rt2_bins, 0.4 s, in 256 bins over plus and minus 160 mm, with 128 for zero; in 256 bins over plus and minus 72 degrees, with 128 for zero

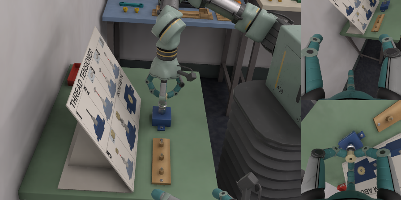R 438 -128 83, 0 0 -100, 97 24 0, 19, tips 0 -18 131, 16 8 131, -15 9 131. L 514 415 207, 45 -77 -44, -85 -52 4, 142, tips 0 82 147, 71 -41 147, -71 -41 147. Base. Camera 679 816 742, -17 -81 -56, -98 17 5

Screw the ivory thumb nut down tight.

0 128 129 128 128 128 98 247 128 126 130 129 130 131 126 129 131 128 128 128 128 128 128 0 128 128 128 128 128 128 128 128 128 128 128 128
